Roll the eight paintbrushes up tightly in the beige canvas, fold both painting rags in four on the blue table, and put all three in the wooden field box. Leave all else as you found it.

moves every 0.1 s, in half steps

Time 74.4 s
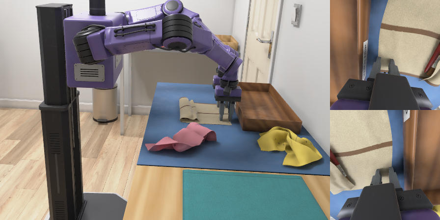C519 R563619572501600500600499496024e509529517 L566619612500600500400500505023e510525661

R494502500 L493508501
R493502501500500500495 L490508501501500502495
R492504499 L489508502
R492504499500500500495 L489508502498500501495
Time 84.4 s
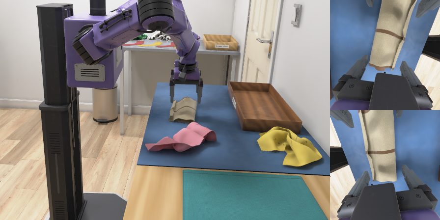C519 R524603577502599516600498496094e493512498 L525603610500599484400501505094e494501682

R518504500504500505500 L520504499
hold
hold
hold
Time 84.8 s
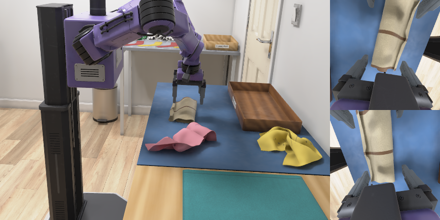C519 R525603577501599517600500496094e494515497 L527604610499599483400499504094e495504682

L500500500
hold
R500500500500500500496 L500500500500500500496
R500502500499502498500 L500504500500502500500
R500508500497504500495 L500508500503504500495
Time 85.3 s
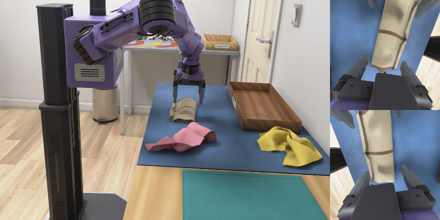C519 R525604577501599517600500496090e494515497 L527604610499599483400500504094e496504682

R500516500494506500500 L502518499506506500500
R500524500493508501500 L503524497508508501500
R499532498490508501500 L506532498510508499494
R499536498491508502500 L507534496509508498500
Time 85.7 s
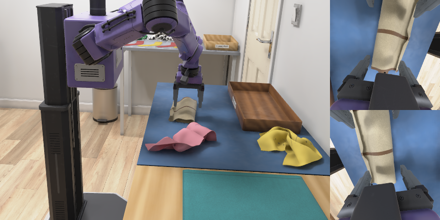C519 R525607577501599513600500492086e496514501 L527607610498599487400499509083e498505679

R499536498493506501500 L506536498506506498500e518520481
R499536498497504500497 L506536498e518522487
R499536498 L504538499
R499536498 L503536500
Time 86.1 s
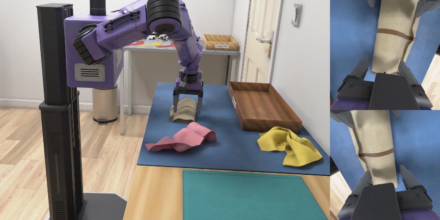C519 R525614577501599510599500489083e499515504 L528615609498599490401499511083e501508676

R499530498 L502530499
R500522500 L502522499
R500512500 L500512500
hold
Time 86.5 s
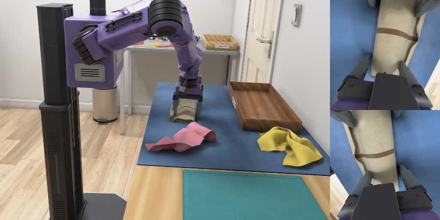C519 R525618577501599510599500489083e500517505 L529618609498599490401500511083e502510674

hold
hold
L500500500
R500500500500500500497 L500500500500500500497
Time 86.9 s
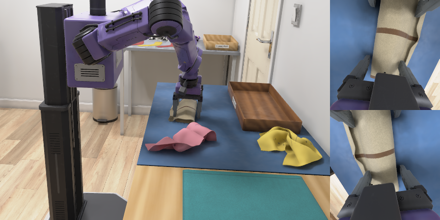C519 R525618577502599510599500489083e500517505 L529618609499599490401500511083e502510674

hold
L500500500500500500497
R500500500500500500497
L500500500500500500497
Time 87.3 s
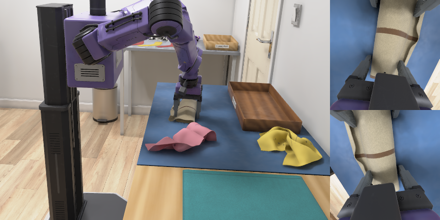C519 R525618577501599510599500489077e500517505 L529618609499599490401500511074e502510674

R500500500500500500497
L500500500500500500497
R500500500500500500497
L500500500500500500497
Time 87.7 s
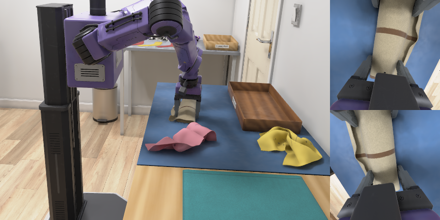C519 R525618577501599510599500489071e500517505 L529618609499599490401500511071e502510674

R500500500500500500497
hold
hold
R500500500500500500497 L500500500500500500497
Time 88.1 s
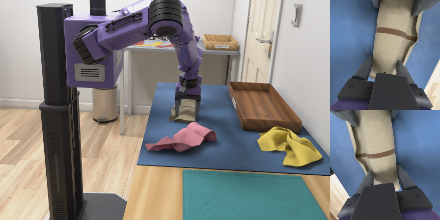C519 R525618577501599510599500489065e500517505 L529618609498599490401500511065e502511674

L501500502500500500508
R500500500500500500497 L501500502500500500497
hold
R500500500500500500497 L500500500500500500497
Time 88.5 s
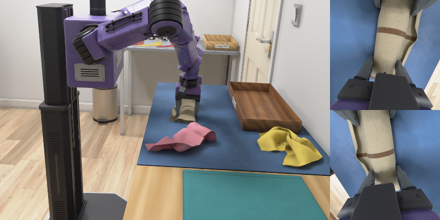C519 R525618577501599510599500489059e500517505 L529618609498599490401500511059e502511674

hold
hold
hold
R500500500500500500497 L500500500500500500497
R500500500500500500496 L500500500500500500496
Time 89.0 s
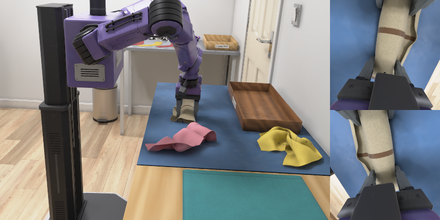C519 R525618576501599510599500489056e500517505 L529618609498599490401500511056e502511674

R501500502500500500497 L500500500500500500497
hold
R500500500500500500497 L500500500500500500497
hold
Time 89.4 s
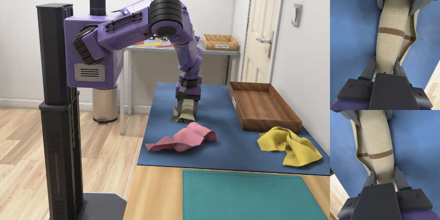C519 R525618577501599510599500489050e500517505 L529618609498599490401500511050e502511674

hold
hold
R500500500500500500497 L500500500500500500497
R502500499500500500496 L502500499500500500496
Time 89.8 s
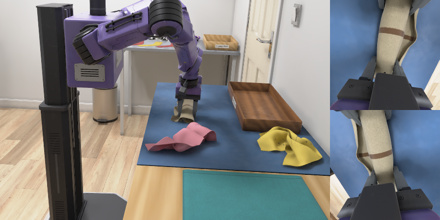C519 R525618577501599510599500489047e500517505 L529618609498599490401500511047e503511674

Re500504497
R502500499500500500497 L502500499500500500497
L500500500
hold
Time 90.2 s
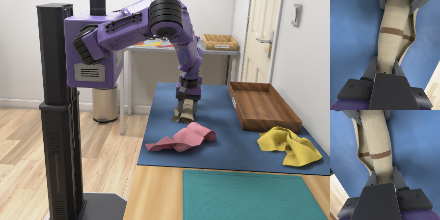C519 R525618576501599510599500489043e500518504 L529618609498599490401500511044e503511674

R500500503500500500497 L498500501500500500497
L501500502
R501500502500500500497 L501500502500500500497
hold
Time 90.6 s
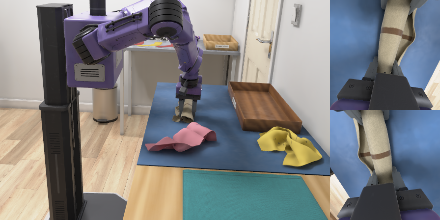C519 R525618577501599510599500489039e500518505 L529618609498599490401500511039e503511674

R500500500500500500497 L500500500500500500497
hold
hold
hold
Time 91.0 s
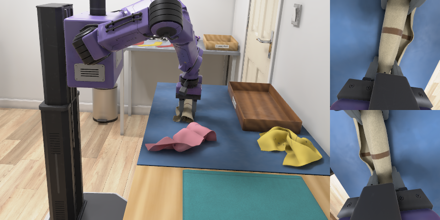C519 R525618577501599510599500489037e500518505 L529618609498599490401500511037e503511674

hold
hold
R502500499
hold
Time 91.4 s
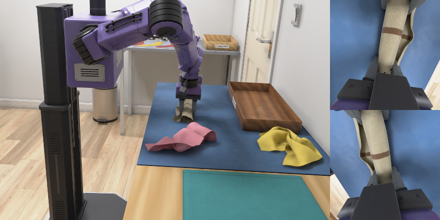C519 R525618577501599510599500489037e500518505 L529618609498599490401500511037e503511674

hold
hold
hold
hold
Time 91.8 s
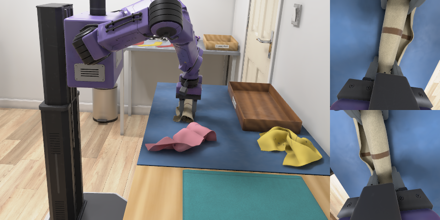C519 R526618576501599511599500489037e500518504 L529618609498599490401500511037e503511674

hold
hold
hold
hold
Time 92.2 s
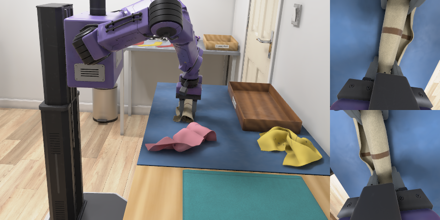C519 R526618576501599511599500489037e500518504 L529618609498599490401500511037e503511674

hold
hold
hold
hold
hold
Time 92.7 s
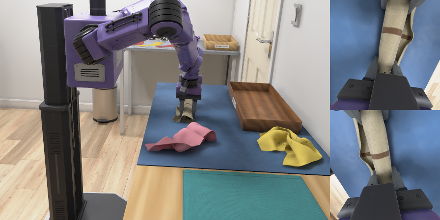C519 R526618576501599511599500489037e500518504 L529618609498599490401500511037e503511674

hold
hold
hold
hold
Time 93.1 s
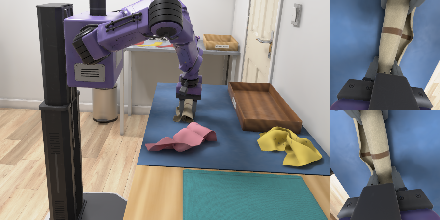C519 R526618576501599511599500489037e500518504 L529618609498599490401500511037e503511674

hold
hold
hold
hold
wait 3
